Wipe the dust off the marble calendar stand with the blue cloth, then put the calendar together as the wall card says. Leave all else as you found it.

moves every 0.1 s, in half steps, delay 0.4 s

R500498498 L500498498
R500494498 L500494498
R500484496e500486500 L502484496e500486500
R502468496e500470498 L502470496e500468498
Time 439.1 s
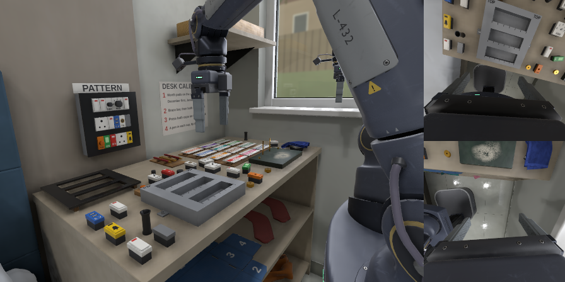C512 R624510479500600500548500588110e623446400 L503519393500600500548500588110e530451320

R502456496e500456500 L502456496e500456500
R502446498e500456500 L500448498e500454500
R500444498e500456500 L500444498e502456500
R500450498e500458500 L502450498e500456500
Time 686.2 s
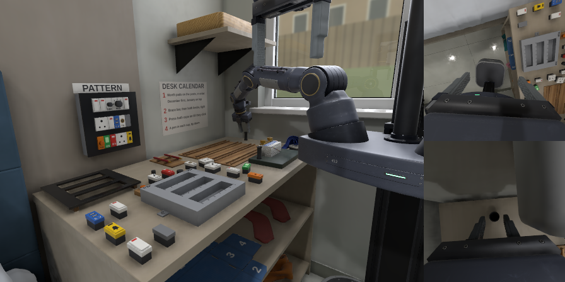C512 R553562607524593529578500438040e551482517 L533485356500600500446500584110e611418346

hold
hold
R500496500500500500479
hold
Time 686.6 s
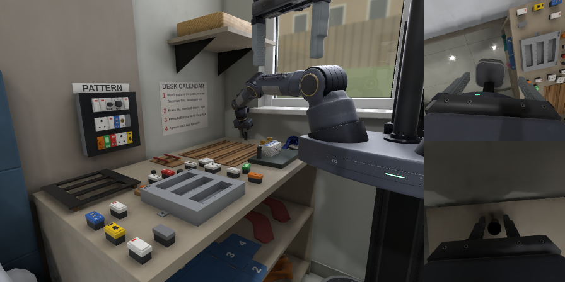C512 R555572611524593530578500438040e556493520 L533485356500600500446500584110e611418346

hold
hold
hold
hold
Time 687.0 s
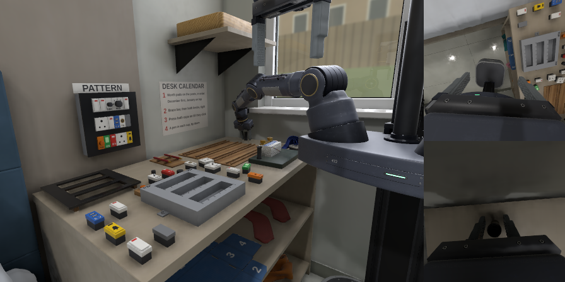C512 R555573611524593530578500438040e556494520 L533485356500600500446500584110e611418346

R502494496500500502490
R500476492500500502490
R495454484500500500490
R498440464
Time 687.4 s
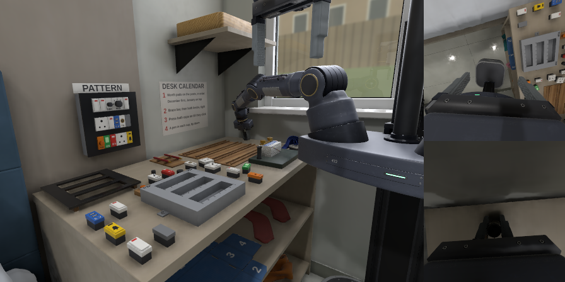C512 R555573611524593530578500438023e556494520 L533485356500600500446500584110e611418346

R503436442
R515446421
R526460404
R538480396
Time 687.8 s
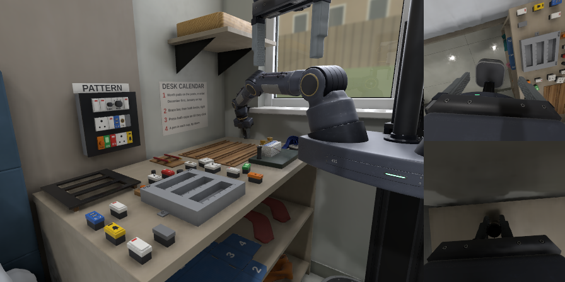C512 R555568609523593530578500438022e554488519 L533485356500600500446500584110e611418346

R542490393
R546496393
R546498395
R546500397
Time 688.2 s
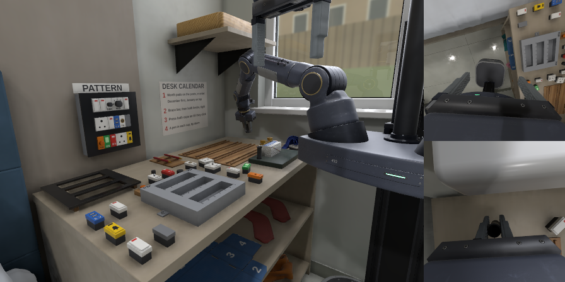C512 R557558595523593530578501438022e546465509 L533485356500600500446500584110e611418346

R546500395
R544500397
R544500399
R544500399
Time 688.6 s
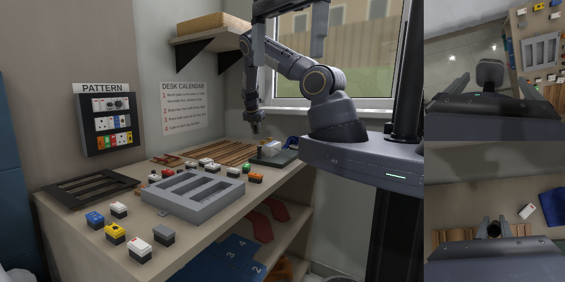C512 R565556573523593530578501438022e545449498 L533485356500600500446500584110e611418346

R544500399
R539500412
R530500430
R520500457
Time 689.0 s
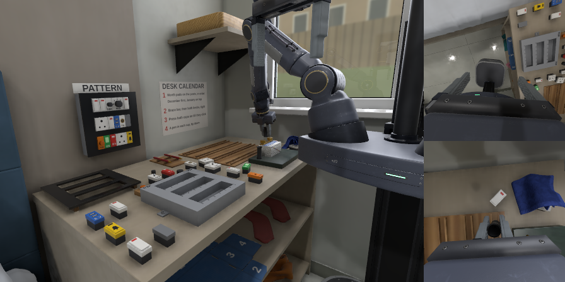C512 R574556552523593530578500438022e548438491 L533485356500600500446500584110e611418346

R511502477
R506504492
R504504498
hold
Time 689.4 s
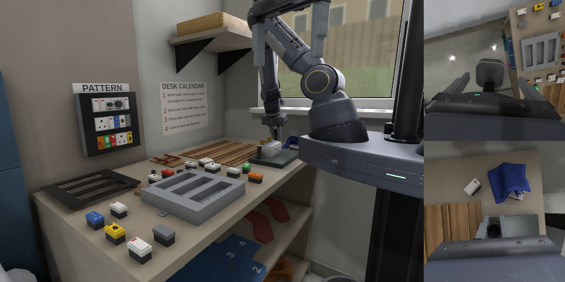C512 R582556534523593530578500438022e552432486 L533485356500600500446500584110e611418346

R502500500
hold
hold
hold
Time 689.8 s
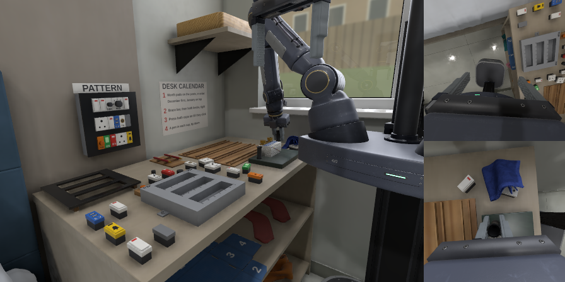C512 R583557531523593529578500438022e552432486 L533485356500600500446500584110e611418346

R504502500
R504506500
R502510500
R500510500
R502510500
R502510500
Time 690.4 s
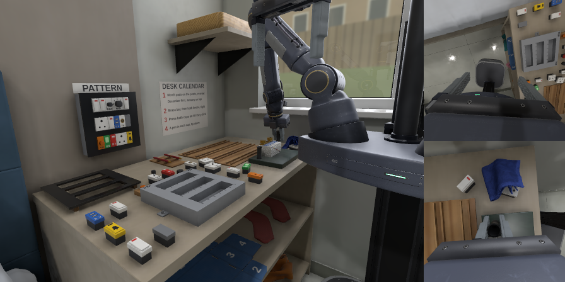C512 R583558531524593529578500438022e552432487 L533485356500600500446500584110e611418346

R502510500
R502510500
R502510500
R502510500
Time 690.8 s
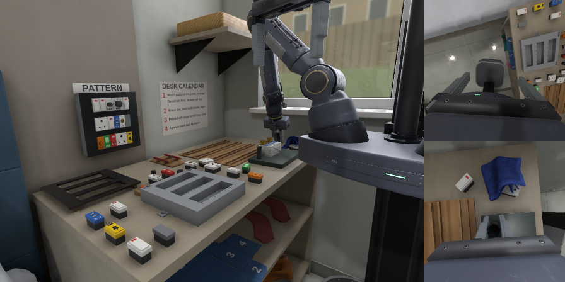C512 R583560531524593529578500438022e552434488 L533485356500600500446500584110e611418346

R502510500
R504510500
R504510500
R502510500
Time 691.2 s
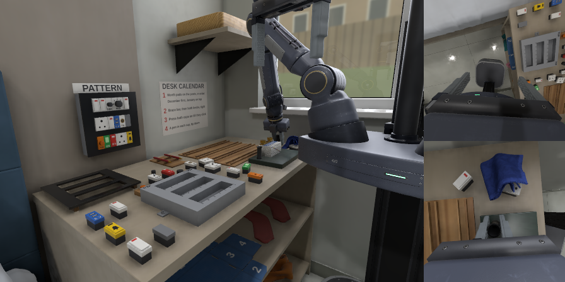C512 R583563531524593529578500438022e551436491 L533485356500600500446500584110e611418346

R500510500
R502510500
R504510500
R502510500
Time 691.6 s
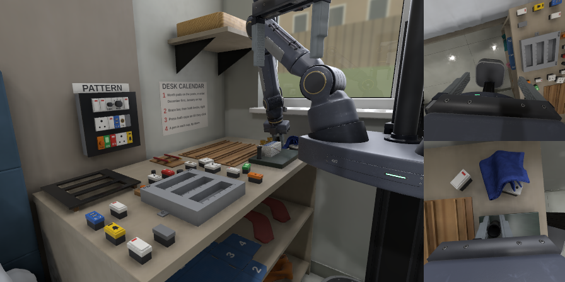C512 R583565531524593529578500438022e551437493 L533485356500600500446500584110e611418346

R502512498
R502518498
R502522498
R502498500500500500500
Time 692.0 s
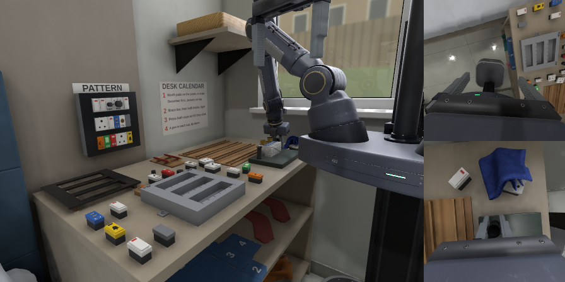C512 R583567531523593530578500438022e551439494 L533485356500600500446500584110e611418346

hold
hold
hold
hold
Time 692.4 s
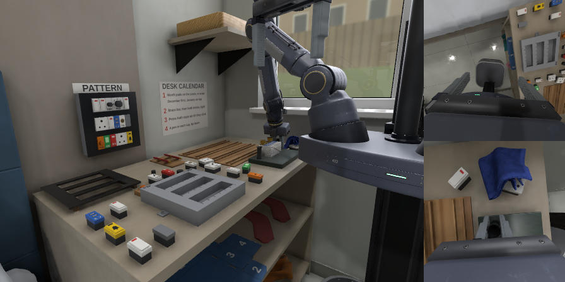C512 R583567531523592530578501437022e551440495 L534485356500600500446500584110e610418346

hold
R502494500
R502492500
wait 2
R502498498
hold
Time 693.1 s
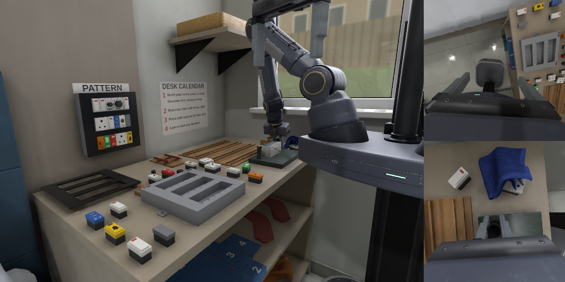C512 R583567531523593530578501437022e551439495 L533485356500600500446500584110e611418346

hold
hold
R502498500
hold
hold
hold
R502498500500500500518
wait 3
R502496498
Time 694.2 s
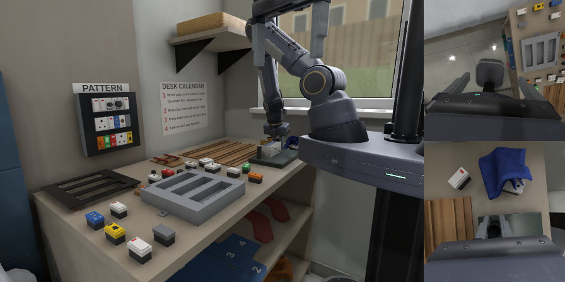C512 R583567531523593530578501438022e551439495 L533485356500600500446500584110e611418346

R500480494
R498458492
R498434496
R500420498
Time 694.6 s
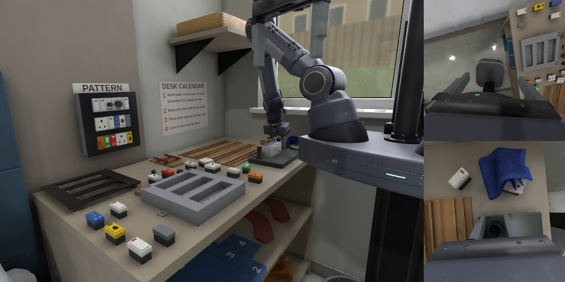C512 R583567531523592530578501438040e551439494 L533485356500600500446500584110e611418346

R502424498
R502434500
R502450502
R502466502
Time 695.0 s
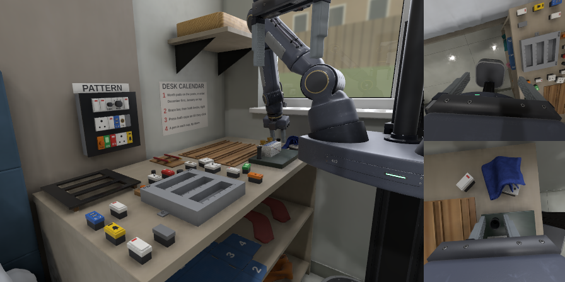C512 R582557530523592530578501438040e551433487 L533485356500600500446500584110e611418346

R504484500
hold
hold
hold
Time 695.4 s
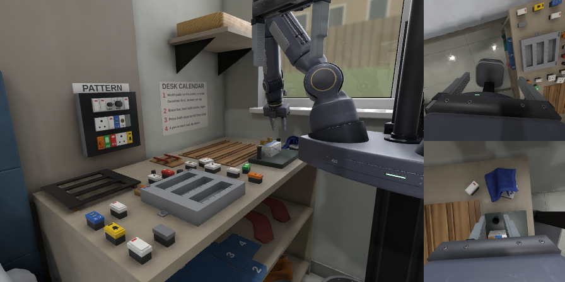C512 R582545530523593530578501438040e554424475 L533485356500600500446500584110e611418346

R502498500 B505501500
B518502500
B534503500
B546505500
B549505500
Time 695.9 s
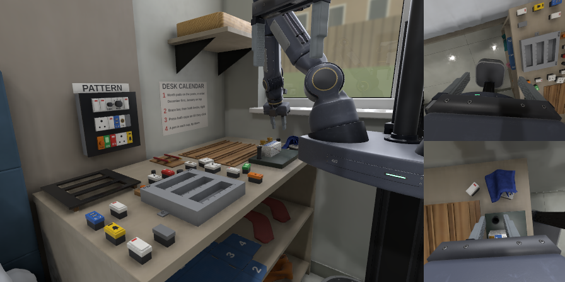C512 R582544530523593530578500437040e555423473 L533485356500600500446500584110e611418346

B542504500
B528503500
hold
hold
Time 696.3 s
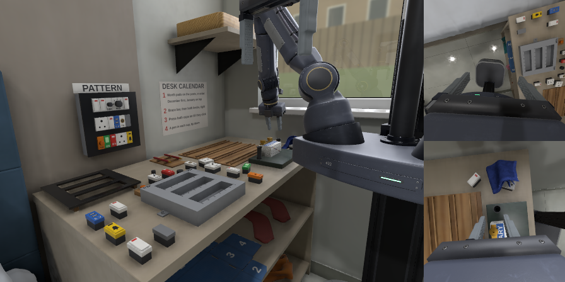C512 R573544523523593530578501437040e545423466 L524485349500600500446500584110e601418338

hold
hold
hold
hold
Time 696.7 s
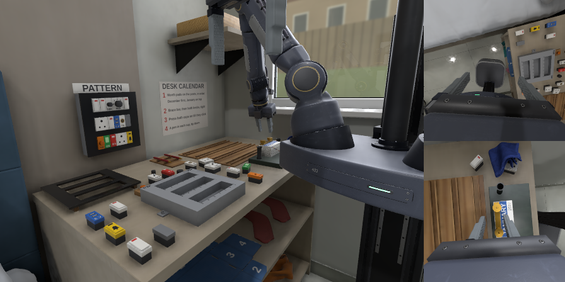C512 R562544514524592530578500438040e536423458 L513486340501600500446500584110e592418330

hold
hold
R480498499498496500500
R454498501496492498500
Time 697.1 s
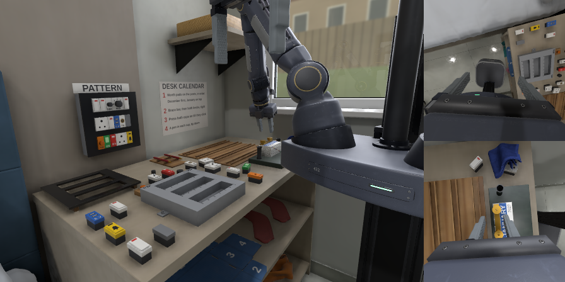C512 R563544515523592530578500438040e536423458 L514485341500600500446500584110e592418330

R424500500492484494500
R406500500486478493488
R396500500482472493500
R394498500480468493500
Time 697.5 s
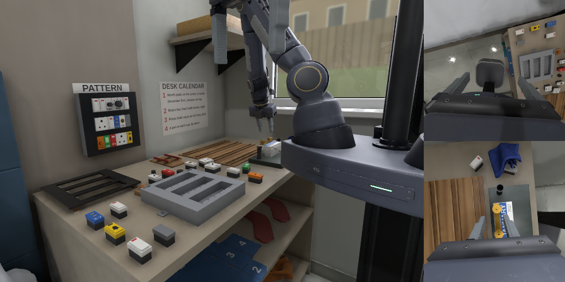C512 R562544515523593530579500438040e535423457 L515485341500600500446500584110e592418330

R394500498480464493500
R394500498478460495500
R396500498476456495500
R394498500474454496500
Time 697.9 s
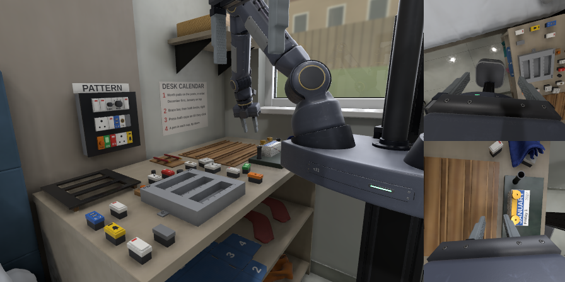C512 R543544515524594525587491451040e527426453 L514485341500600500446500584110e592418330

R392498498472452496500
R396500498474454498500
R396500498474454500500
R396502498474452502500
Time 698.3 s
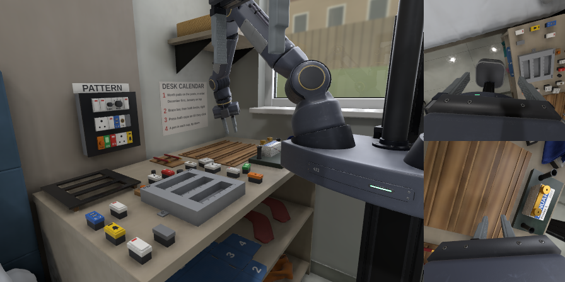C512 R521544515523596516596481479028e522430454 L514485341500600500446500584110e592418330

R396504498474452504500
R396508498474454504500
R394512496476456503500
R398520496478460505500
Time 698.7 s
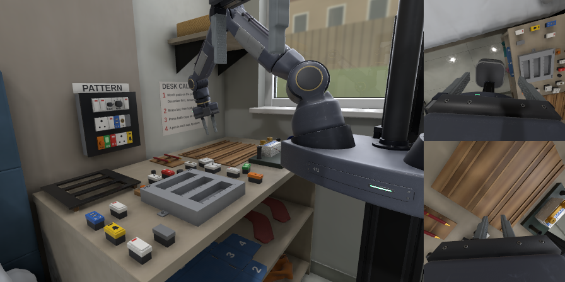C512 R498544514522597505596477516028e516438458 L514485341500600500446500584110e592418330

R399532494480464507500
R411546493482468507500
R431562488484472507500
R457570486488478507500
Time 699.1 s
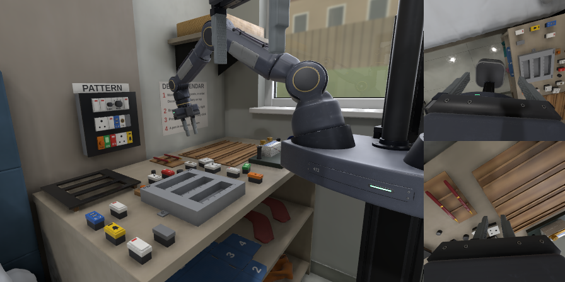C512 R476546514521597494585485551028e509452465 L514485341500600500446500584110e592418330

R481560489494486504500
R498540492496492502500
R504520496
hold
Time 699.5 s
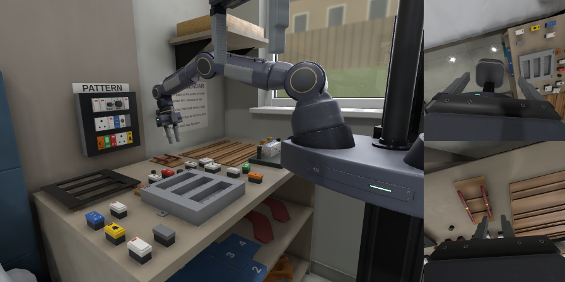C512 R457555512520597485570496571028e503475472 L514485341500600500446500584110e592418330

hold
hold
hold
hold
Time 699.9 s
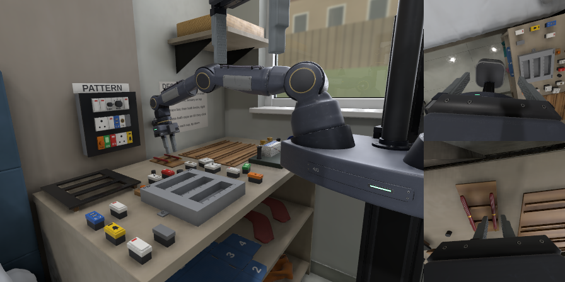C512 R455565510520596483565500576028e502485474 L514485341500600500446500584110e592418330

R502496500
hold
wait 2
R506508496
R508520494
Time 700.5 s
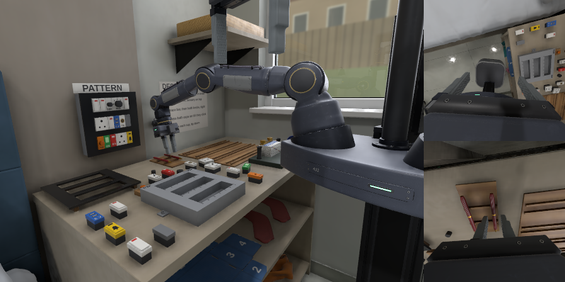C512 R455565510520597483565500576028e502485474 L514485341500600500446500584110e592418330

R508524494
R508522496500500502478
R506512498
hold
hold
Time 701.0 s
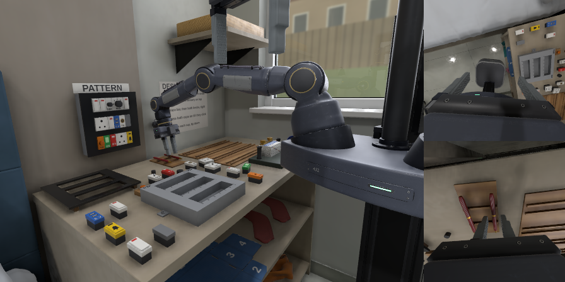C512 R455567510520597483565500576028e502485473 L514485341500600500446500584110e592418330

hold
hold
R502494498
R500472500502502498497
